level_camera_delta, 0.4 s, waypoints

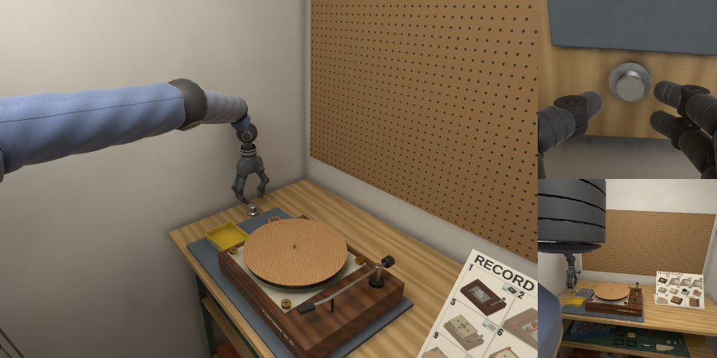R -101 718 1231, 0 100 0, -82 0 -57, 45, tips 0 -34 176, 15 33 178, -15 33 178. Base. Camera 796, -2 47 88, 100 5 0

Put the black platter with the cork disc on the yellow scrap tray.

R500386492500499500501t500500500i500501500m500500500 B500500500
